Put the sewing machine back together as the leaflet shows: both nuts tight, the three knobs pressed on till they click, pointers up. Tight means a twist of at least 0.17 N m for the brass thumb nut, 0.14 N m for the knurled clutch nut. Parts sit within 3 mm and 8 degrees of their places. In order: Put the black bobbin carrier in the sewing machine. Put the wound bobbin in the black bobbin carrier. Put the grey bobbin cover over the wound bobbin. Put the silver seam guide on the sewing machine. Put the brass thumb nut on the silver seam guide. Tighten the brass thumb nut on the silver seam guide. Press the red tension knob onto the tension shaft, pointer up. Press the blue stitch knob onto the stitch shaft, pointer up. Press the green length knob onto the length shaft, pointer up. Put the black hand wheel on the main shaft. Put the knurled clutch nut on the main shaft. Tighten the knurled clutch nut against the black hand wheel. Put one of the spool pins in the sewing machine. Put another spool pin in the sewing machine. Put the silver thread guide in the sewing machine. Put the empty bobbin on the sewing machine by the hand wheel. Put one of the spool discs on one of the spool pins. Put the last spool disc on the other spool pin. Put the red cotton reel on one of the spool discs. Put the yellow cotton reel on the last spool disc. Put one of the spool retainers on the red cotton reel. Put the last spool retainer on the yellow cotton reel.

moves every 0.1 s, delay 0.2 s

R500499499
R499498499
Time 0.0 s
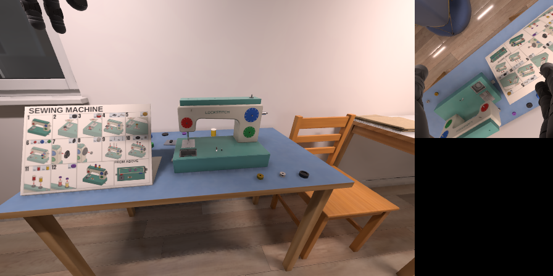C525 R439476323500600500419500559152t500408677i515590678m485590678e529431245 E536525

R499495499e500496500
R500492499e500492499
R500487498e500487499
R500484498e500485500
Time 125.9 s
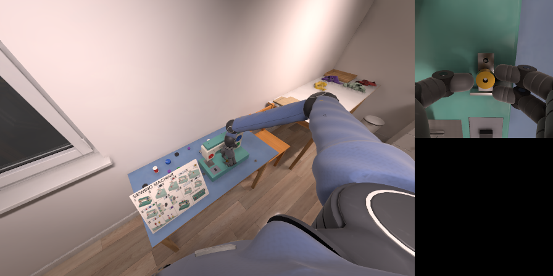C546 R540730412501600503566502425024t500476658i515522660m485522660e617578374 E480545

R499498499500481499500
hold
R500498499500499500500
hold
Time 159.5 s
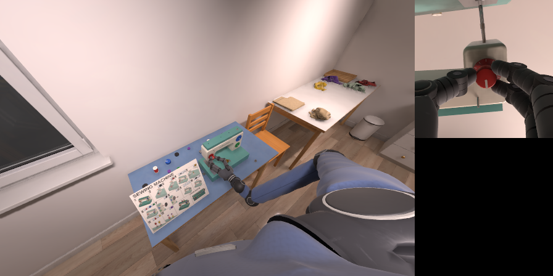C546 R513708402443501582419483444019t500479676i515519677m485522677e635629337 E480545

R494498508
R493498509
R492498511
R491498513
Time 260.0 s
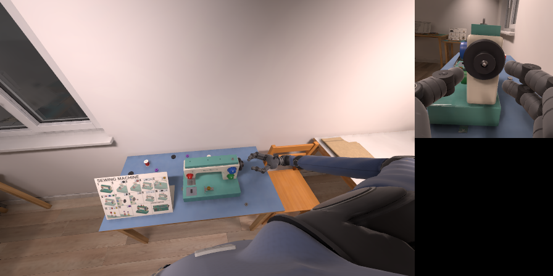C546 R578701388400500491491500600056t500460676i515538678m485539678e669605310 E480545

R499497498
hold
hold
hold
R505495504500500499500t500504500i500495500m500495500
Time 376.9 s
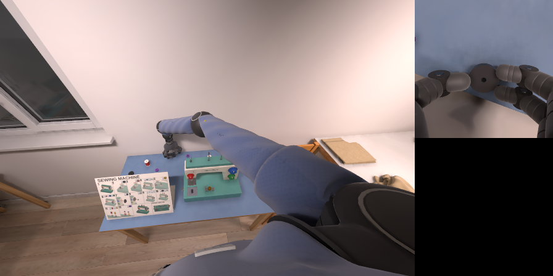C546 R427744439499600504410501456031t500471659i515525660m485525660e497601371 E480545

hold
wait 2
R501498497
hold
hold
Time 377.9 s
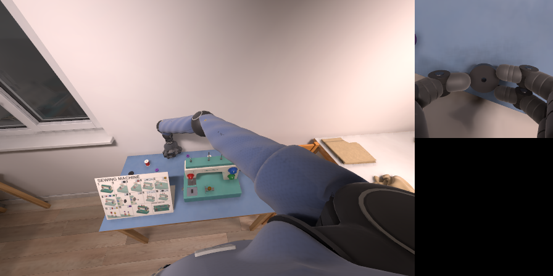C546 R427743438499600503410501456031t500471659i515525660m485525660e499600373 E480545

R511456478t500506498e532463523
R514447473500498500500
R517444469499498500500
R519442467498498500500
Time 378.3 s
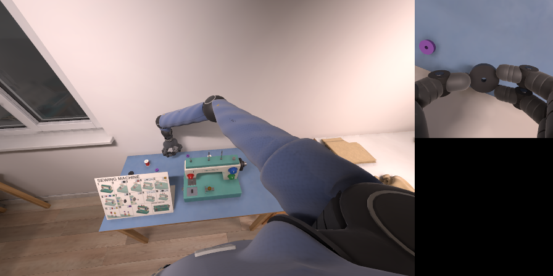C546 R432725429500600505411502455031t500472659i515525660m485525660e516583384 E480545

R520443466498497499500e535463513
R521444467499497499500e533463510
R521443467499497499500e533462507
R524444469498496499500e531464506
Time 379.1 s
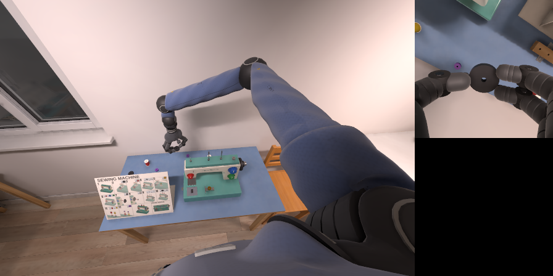C546 R451676403499600505416502445031t500472659i515525660m485525660e551549392 E480545

R541448484498489498500
R547455482498487498500
R550457482498486499500
R553469479498486499500
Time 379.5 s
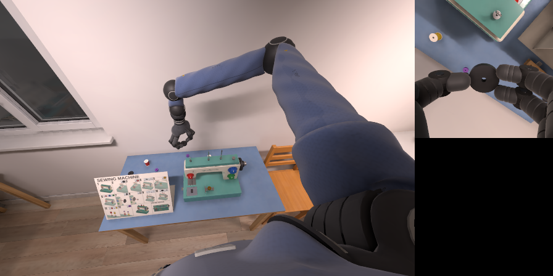C546 R469656395499600504426502433031t500472659i515525660m485525660e571534390 E480545

R554482478499487499500e552485486
R549498479499489498500e541480486
R539510482499492499500e531488488
R524517487499496499500e522504494
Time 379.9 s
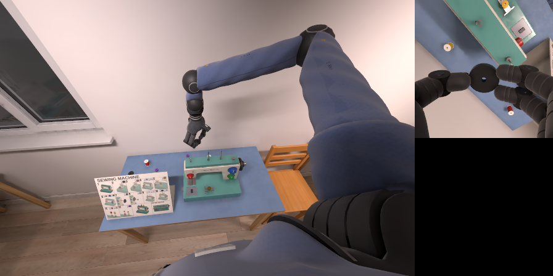C546 R491649387499600504440502420031t500472659i515525660m485525660e592527384 E480545

R513517493499498499500
R504511497
hold
hold
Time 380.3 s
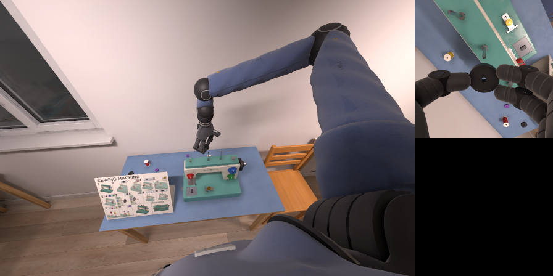C546 R498656384499600502444501417031t500472659i515525660m485525660e597529383 E480545

R500498498
hold
hold
R498499500
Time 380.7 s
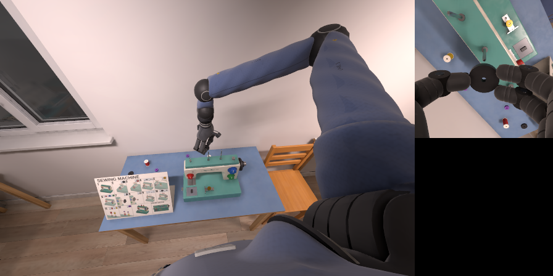C546 R498655384499600502444502417031t500472659i515525660m485525660e597529383 E480545

hold
hold
hold
R505502494
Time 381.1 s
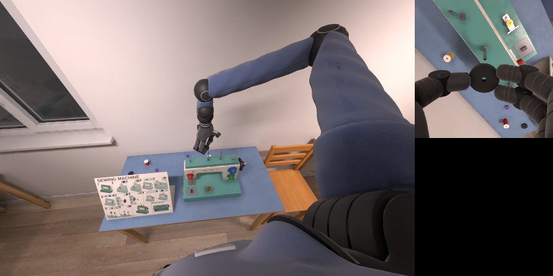C546 R498656384499600502444501417031t500472659i515525660m485525660e597529383 E480545

R511506490501500499500
R511509491
R506509494501500500500
R502507497
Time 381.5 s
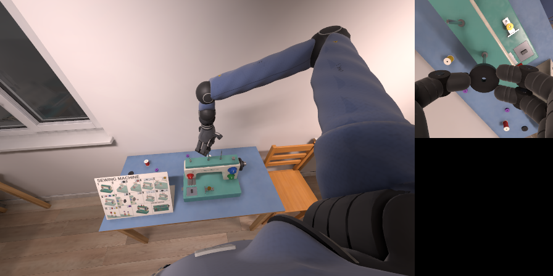C546 R501658382500600503444503417031t500472659i515525660m485525660e599530382 E480545

R499505498
R499504499
R499503499
hold
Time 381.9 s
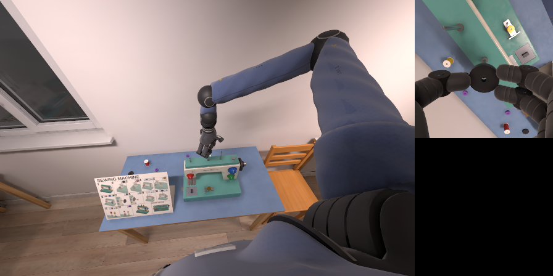C546 R502661381500600503444503417031t500472659i515525660m485525660e599533383 E480545

hold
hold
R499507498
R499516498
R500522499e496513503
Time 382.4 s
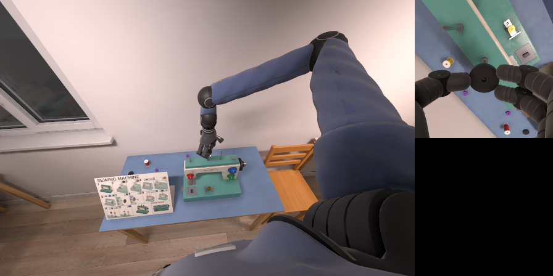C546 R502662381500600503444503417031t500472659i515525660m485525660e599534383 E480545

R500523499
R499523498
R499523498
R499518498
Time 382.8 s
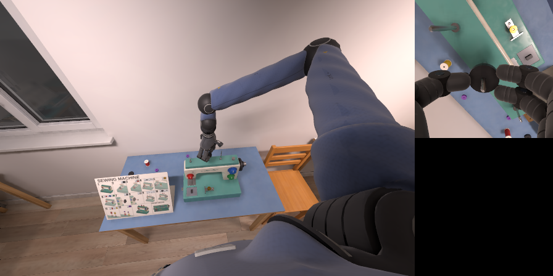C546 R502673381500600503444503417031t500472659i515525660m485525660e597540384 E480545

R500514498
R500507499
hold
Rm500494497
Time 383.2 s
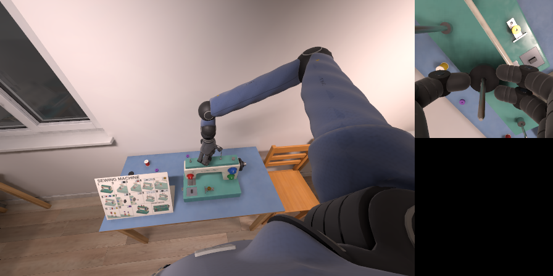C546 R502681381500600503444503417031t500472659i515525660m485525660e596545385 E480545

hold
Rt500504499i500497499m500495498
R499499498t500501500i500499500m500498500
R499498498t500499500i500501500m500501500
Rt500498500i500503500m500503500
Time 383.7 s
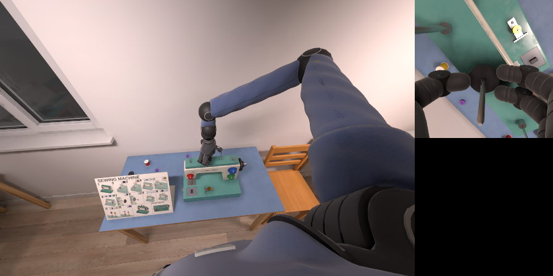C546 R502681381500600504444503417031t500472659i515525660m485525660e596545385 E480545

R500497498t500496500i500504500m500504500
R500490498t500494500i500506500m500506500
R499480498t500494500i500507500m500507500e504487497
R499471498t500496500e505481496
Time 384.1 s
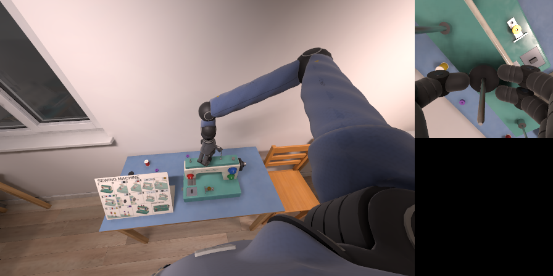C546 R502680381500600503444503417037t500469659i515528660m485528660e597544385 E480545

R499464497t500499500
R499461497
R499463497
R499467498
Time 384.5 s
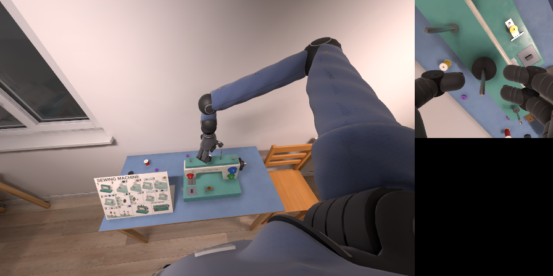C546 R502666381499600504444503417047t500464659i515534660m485534660e599534383 E480545

R499473499500500499500e504483496
R499485498
hold
hold
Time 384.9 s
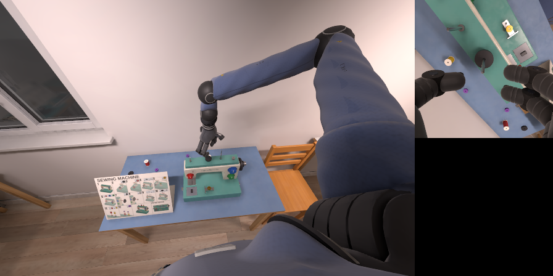C546 R502654380500600504444503417047t500465659i515534660m485534660e600527381 E480545

hold
R499487497t500497503i500503503m500502503
R499476494
R497470488t500498502m500502502
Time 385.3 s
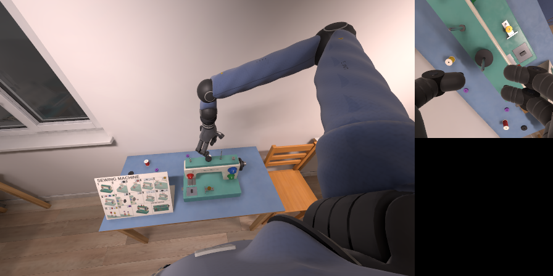C546 R502653380500600504444503417047t500465659i515534660m485534661e601526381 E480545

R494472481
R493485477e495491500
R494500478e493498502
R497514487
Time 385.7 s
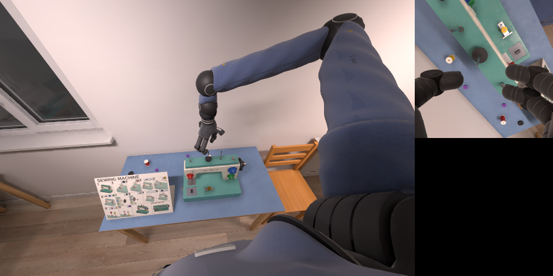C546 R501642375500600504444503417052t500462662i515537663m485536663e600520380 E480545

R501520497
R504514510
R505502519
R504489520
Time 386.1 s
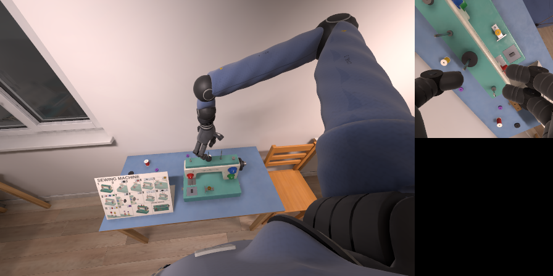C546 R501648371501600504444503417052t500462662i515537663m485537663e599524381 E480545

R502481515
R500485508
hold
hold
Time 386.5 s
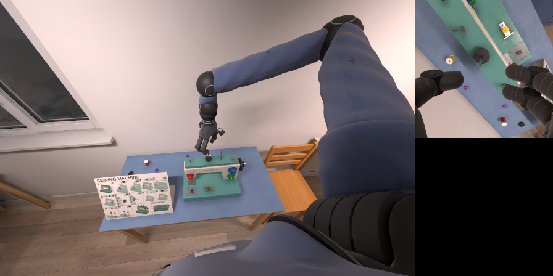C546 R502644379500600503444503417052t500462662i515537663m485537663e602522379 E480545

hold
hold
R500498499 B500505499
B500515497
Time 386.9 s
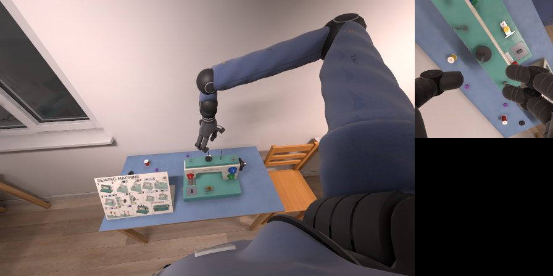C546 R502644380500600504444503417052t500462662i515537663m485537663e602522379 E480545

B500525494
B499535492
B499544490
B500552488
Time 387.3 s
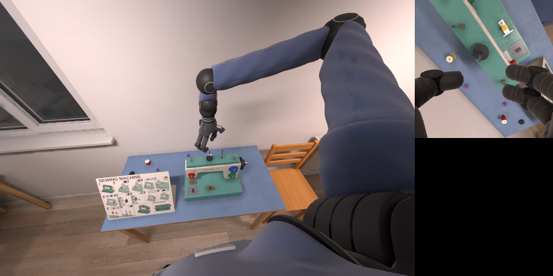C546 R501644379500600504444503417052t500462662i515537663m485537663e598522378 E480545

B500559486
B499564485
B499567485
B499568485
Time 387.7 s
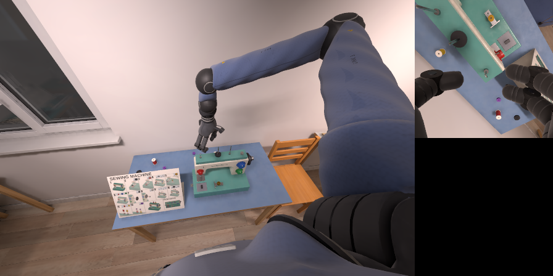C546 R502644380500600504444503417052t500462662i515537663m485537663e599522378 E480545

B499568485
B500566485
B500562486
B499556487
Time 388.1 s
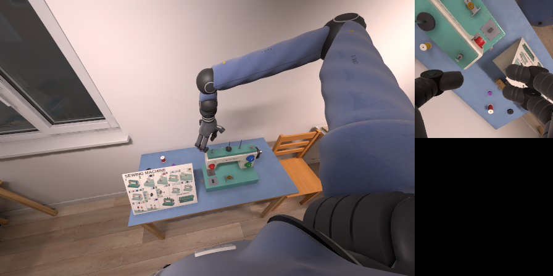C546 R502644380500600504444503417052t500462662i515537663m485537663e600522378 E480545

B499548489
B500541491
B500531493
B500520496
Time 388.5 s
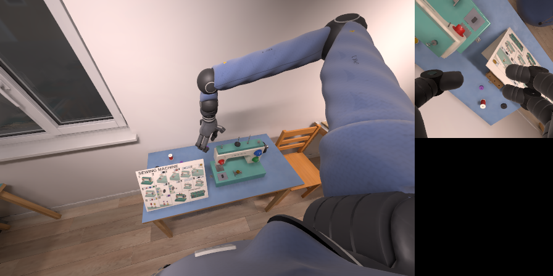C546 R503644380500600504444503417052t500462662i515537663m485537663e603522379 E480545

B500510498
hold
hold
hold
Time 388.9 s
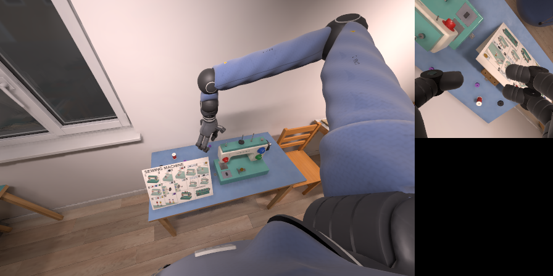C546 R503644380500600504444503417052t500462662i515537663m485537663e604523380 E480545

hold
R496498497
hold
hold
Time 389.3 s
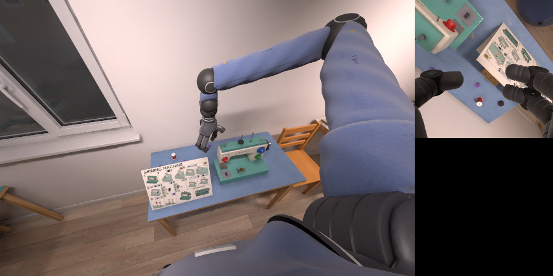C546 R502644380500600504444503417052t500462662i515537663m485537663e602522379 E480545

hold
R491506502500501500500
R480514505500502500500
R468523510500504500500
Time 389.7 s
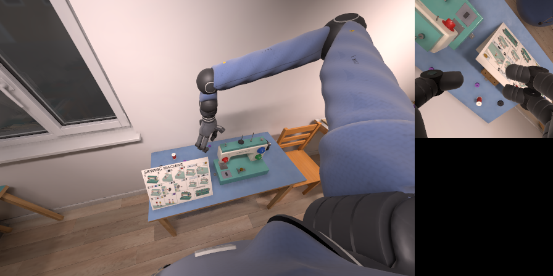C546 R502644380500600504444503417052t500462662i515537663m485537663e601523380 E480545

R459529513500505500500
R452535515501506500500e452522517
R449538517501507501500e449525515
R447539517501508501500e449529513
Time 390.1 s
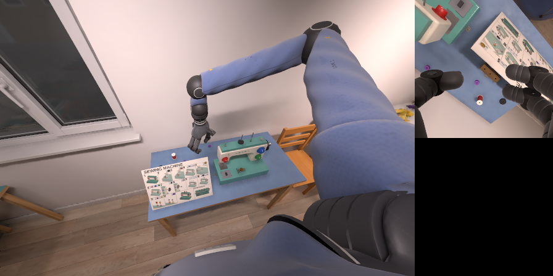C546 R487655385501600503439503421052t500462662i515537663m485537663e582530387 E480545

R448540516501508501500e448531510
R448541516501508501500
R447541516500508502500
R447541515500508502500
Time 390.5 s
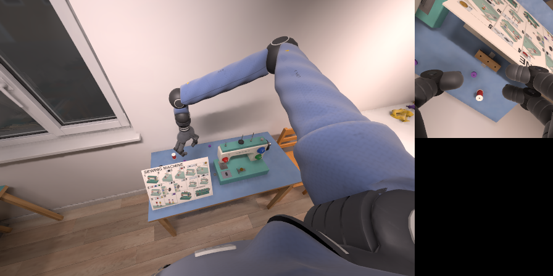C546 R466673393502600502430503429052t500462662i515537663m485537663e558542392 E480545

R448543514501507501500
R448544514501507501500e447537494
R449545513501507502500e447536491
R451546512501506501500
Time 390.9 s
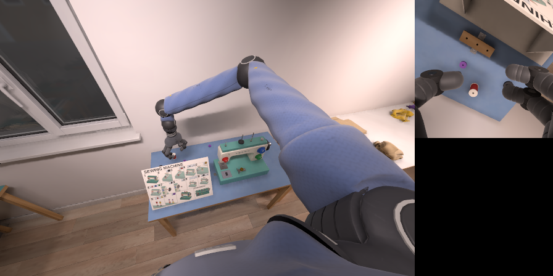C546 R443692400501600501422501437052t500462662i515537663m485537663e534558391 E480545

R452549511501504501500
R454548511501503501500
R456549510
R462546508
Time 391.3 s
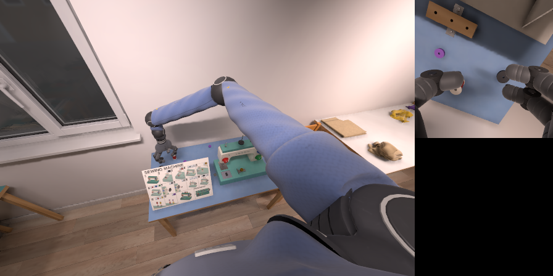C546 R423714406501600499418501443052t500462662i515537663m485537663e511577383 E480545

R470541506
R481532503e469528478
R489523501501500502500e480520485
R496511501e491512492
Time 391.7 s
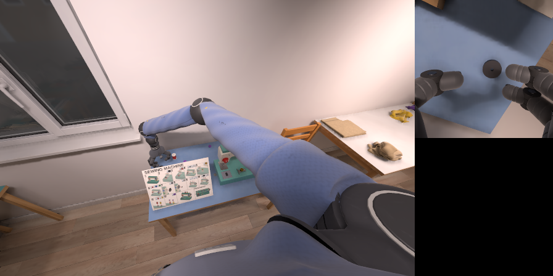C546 R408733410501600499417500444052t500462662i515537663m485537663e492592372 E480545

hold
hold
R501499500501500500500
R500501499
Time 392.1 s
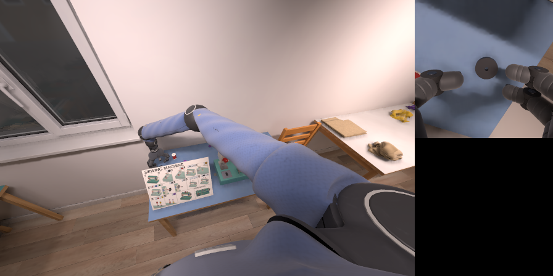C546 R406737410500600499417499444052t500462662i515537663m485537663e491593371 E480545

R497511499
R494522499
R495526499
R498522498
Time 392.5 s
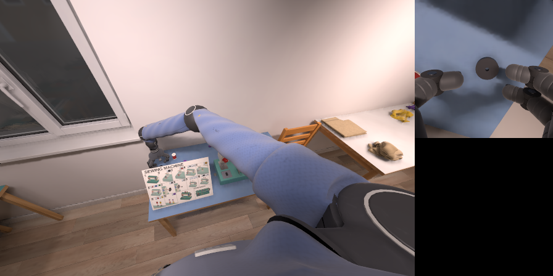C546 R406741411500600500417500444052t500462662i515537663m485537663e487598368 E480545

R500515499
R500510498
hold
hold
